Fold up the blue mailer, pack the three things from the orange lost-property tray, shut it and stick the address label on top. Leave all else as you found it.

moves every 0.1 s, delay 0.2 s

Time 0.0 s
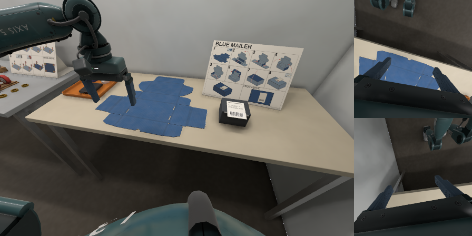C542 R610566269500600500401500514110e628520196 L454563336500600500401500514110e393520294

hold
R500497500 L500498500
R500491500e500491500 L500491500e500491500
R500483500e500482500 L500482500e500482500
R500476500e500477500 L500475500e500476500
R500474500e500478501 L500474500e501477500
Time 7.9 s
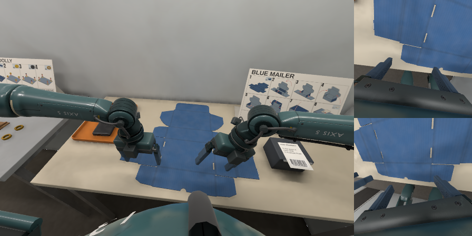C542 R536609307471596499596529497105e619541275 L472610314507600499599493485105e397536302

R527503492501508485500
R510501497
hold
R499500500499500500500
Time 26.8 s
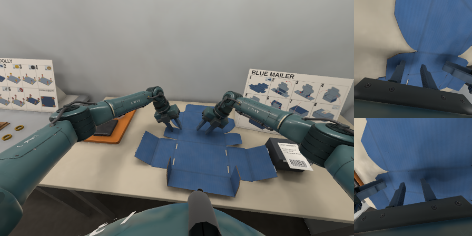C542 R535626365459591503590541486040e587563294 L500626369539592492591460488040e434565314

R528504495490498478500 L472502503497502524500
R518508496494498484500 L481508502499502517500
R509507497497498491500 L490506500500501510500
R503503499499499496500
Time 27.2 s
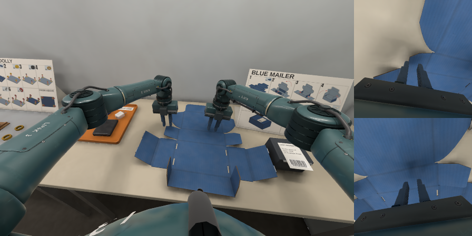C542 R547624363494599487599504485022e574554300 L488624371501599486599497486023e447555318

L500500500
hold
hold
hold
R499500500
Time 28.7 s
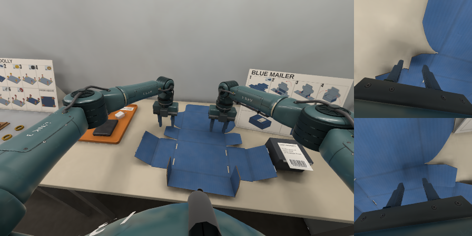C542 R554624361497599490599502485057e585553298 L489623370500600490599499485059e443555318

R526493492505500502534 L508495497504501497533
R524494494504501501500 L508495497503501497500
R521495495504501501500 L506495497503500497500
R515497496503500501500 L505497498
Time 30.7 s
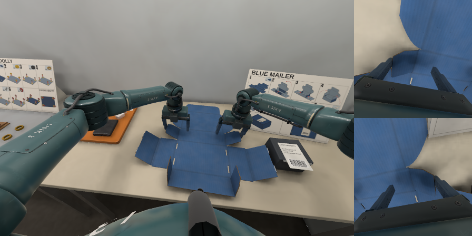C542 R563624358492600502598508484093e599552291 L504623367507600500598493484093e446555318

R474486504501500513471 L526486496498500487471
R475497504502500516500 L525498496497500484500
R477507504503500518478 L523508496497500482478
R484516503503500517500 L517516497497500483500
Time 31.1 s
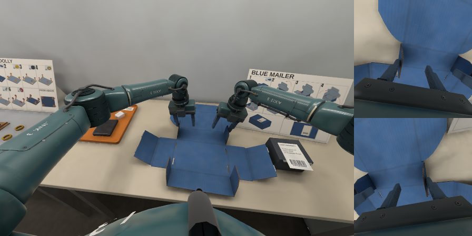C542 R552618360476597504596525484057e599553291 L515617365524597496596476485058e446555318

R491520502503500515492 L510521498498500484492
R498525500502501512500 L501525500498500487500
R503525500501501510500 L497525501498500490500
R504517500501500506500 L497517501
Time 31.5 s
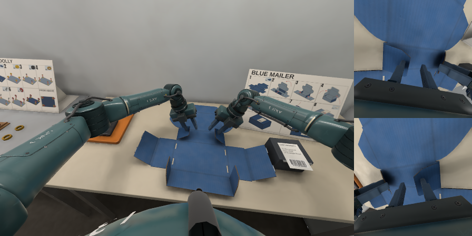C542 R547626361455589508588545486040e600562288 L519625365545589493588454486041e443565315

L498508500500500498500
hold
R502500500499500498500 L497501500500500502500
R509489499495500489500 L490491502499500513500
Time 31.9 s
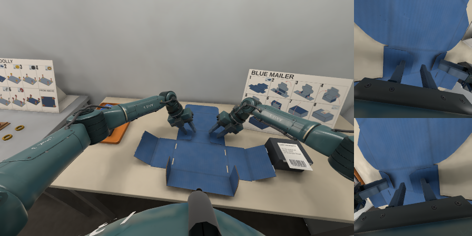C542 R548630361450586509585550486040e600565287 L519628365550586493585449486040e443568315

R519479497490499479496 L480480504497501524496
R528481496488498473500 L472479505497502529500
R533493495487497473482 L467491505496502529482
R528503495490498478500 L472502504497502524500
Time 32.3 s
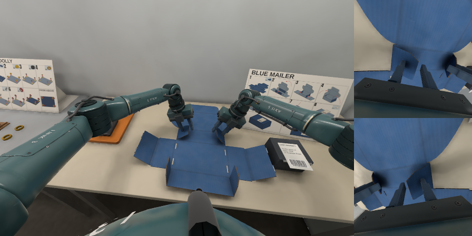C542 R555624360473596498595526483036e597556292 L512623366525596489595474486036e449559317

R518507496494498484500 L481507502499502518500
R509506497497499491500 L491506500500501510500
R502502499 L497502500
R500500500500500499500
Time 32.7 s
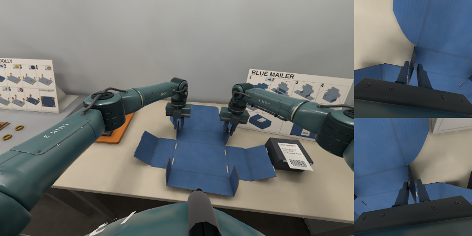C542 R563625358497599487599501484022e590554296 L503624367498599486599499484022e458556317

R500500500
hold
hold
hold
L500499499
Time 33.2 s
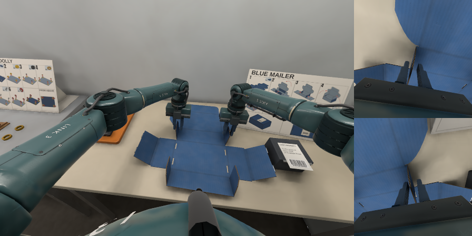C542 R563625358498599487599500484022e590554296 L503625367498599486599500484022e458556317

hold
hold
hold
R500501500500500500478 L500501501500500500504
R499501500
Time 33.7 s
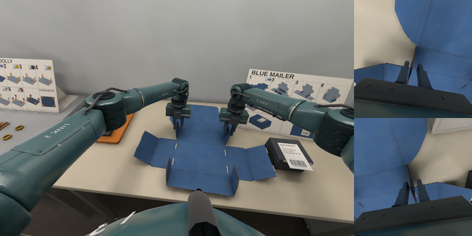C542 R563625358498599487599500484022e590554296 L503624366498599486599500484022e458556317

hold
R498500501499499500500 L499500501
L499500501500500501500
R496500501 L498501501
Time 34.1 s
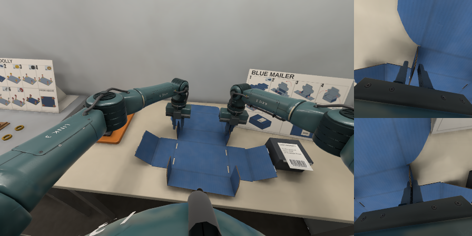C542 R563625358498599486599500484002e589554296 L503624367498599486599500484026e458556317

R490500501 L491500501
R482500502 L483500502
R474500503 L474500503
R470500503 L470500503
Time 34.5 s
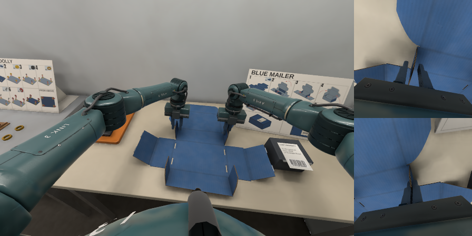C542 R559625358498599486599500484002e586554297 L499625367497599486599501484026e455556317

R473500502 L472500503
R480500502 L479500503
R489500501 L489500501
hold
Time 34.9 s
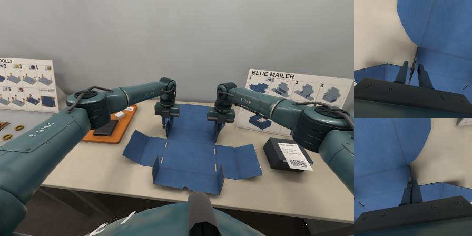C542 R548625359498599486599500485002e578554299 L488625369497599487599500484026e445556318

hold
hold
R501498498508500498500 L501500498498500500500
R501495495516500497500 L501500496496500500500
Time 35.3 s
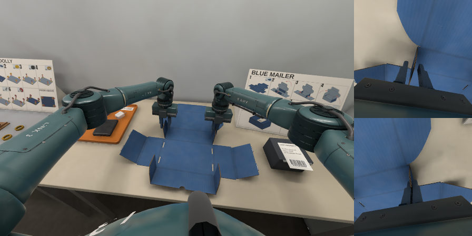C542 R547625360498599486599500484002e578554299 L487625369497599487599500484026e444555318

R501494493519500497500e541484488 L501500494495500501500
R500494492520500498500 L500499494496500501500
R499494491522500497500 L499497493e497498502
R498495489524500496500 L498495491499500500500e491493502
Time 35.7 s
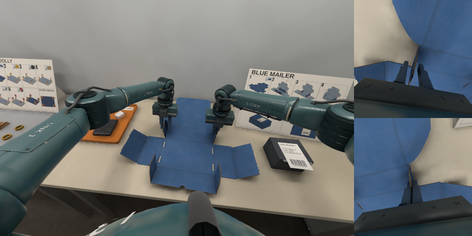C542 R547622358502600507599499484002e589550296 L487624367497598481599500484026e446555318

R498496488525500496500 L498495489e487495501
R498498487526500496500 L497496487
R498498486530500495500 L497496485
R497499485530500495500 L497497484500500500474
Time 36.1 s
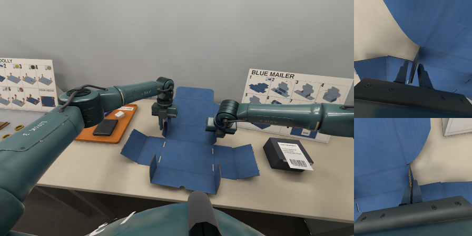C542 R547621353508589545599500483002e602545290 L487622362496598480599500484026e441554318

R497500490519499498500 L499498490
hold
L500500500
R501500501501501500500
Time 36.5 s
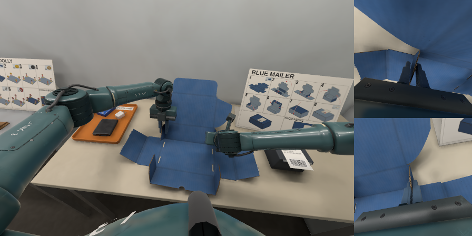C542 R546620349510573568599500485002e605550287 L486621358496598480599500484007e436554318

R501500501
hold
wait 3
R501500501501501499528
hold
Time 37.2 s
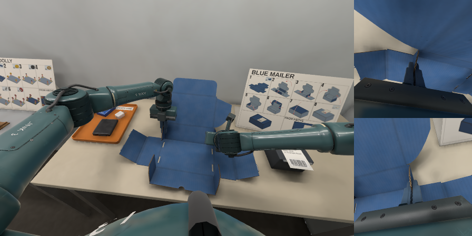C542 R546620349510573568599500485002e605550288 L486621358497598480599500484002e436554317

hold
hold
hold
R500500500
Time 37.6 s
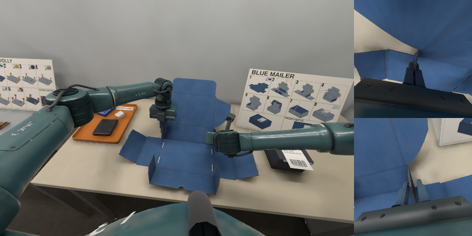C542 R546620349511572568599500484026e605550288 L486621358496598479599500484002e436554317

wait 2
R500498498499500501500
R498489490493500501500 L500501499506500499500
R497479481487500502500 L499502496511500498500
R495470471484500502500 L498502494517500497500
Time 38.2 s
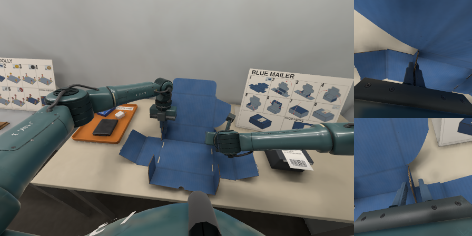C542 R546620348511573567599500484030e605548287 L486621358496598480599500484002e435553317

R494468465485499503476 L497504492522500497500
R489471463492496507500 L497507490528500496500
R483477463500494511500e517492485 L497509488532501495500
R477483463504493514500e517499484 L498510488530501495500e480503491
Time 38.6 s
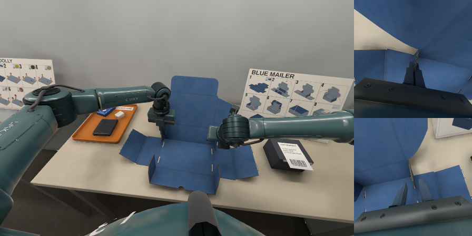C542 R544607336507586551599501485024e610540284 L485622355501600507599500485002e420552314

R472489462504492515500e513506487 L499510489524501496500e482510490
R467498461502493513500e502513498 L499508493513501498500e492510494
R462508459499495510500e488518511 L499506497e498508497
R455517458496495508500e473525522 L500506499e502503500
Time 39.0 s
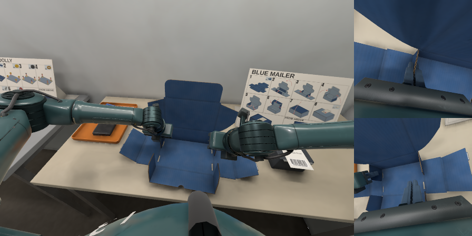C542 R533601320484582555598521496002e615541280 L485624351508588546599500484002e411554310

R451523458495496507500e463531527
R451525461494496506500e457534525 L500507499
R455523465494497505500e458533520
R466519474495498504500e467526512
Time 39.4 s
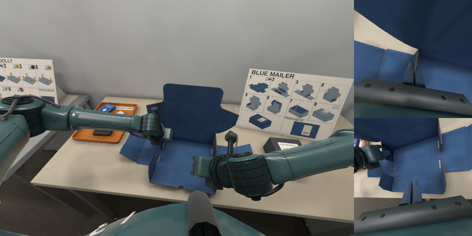C542 R514608302471582549595532501002e601554290 L485624351508587548599500484002e411554310

R478513483497498503500
R489506493
L500508500
hold
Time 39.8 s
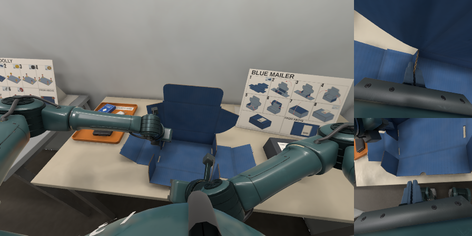C542 R501616292466583543593537502002e590562293 L485624351508587548599500484002e411555310

hold
hold
hold
R501501501
R501501502
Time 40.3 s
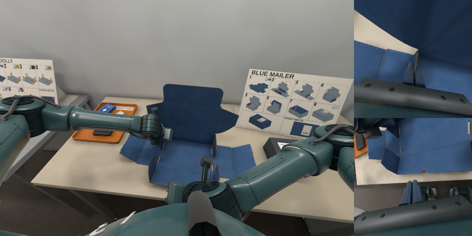C542 R501616292466583543593537502002e590562294 L485624351508587548599500484002e411555310

hold
hold
R500502501
R499511503 L500509499
R497521505499501500500 L499510499
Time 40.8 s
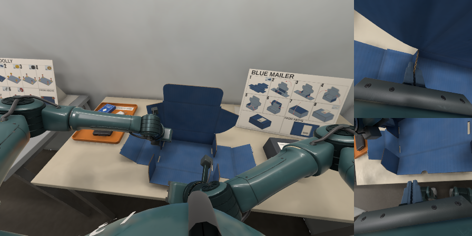C542 R501616293465583543593537502002e591562293 L485624351508587548599500484002e411555310

R496530507e495514497 L499511498
R496532509500501500500 L499512498
R498527509500501500500
R500517508
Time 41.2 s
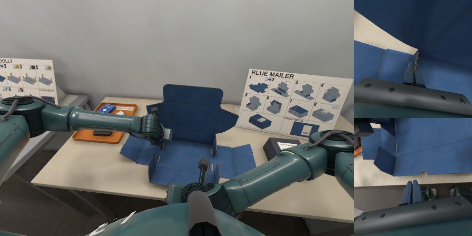C542 R500625295466584543593537501002e589568292 L485624351508587549599500484002e411555310

R502502511499500500500
R503488514
R503479520498500500500e507477506
R504477524496501500500e508473506
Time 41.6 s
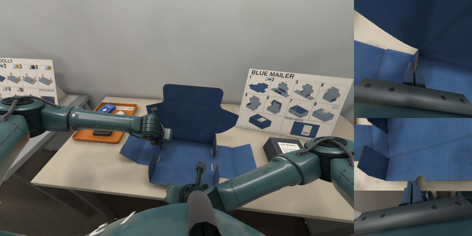C542 R500630298466584543593537500002e591568292 L485624351508587549599500484002e411555310

R503480529492501501500e509473504
R502485531488500502500e509475502
R502489530487500502500e506478502
R501493526488501502500
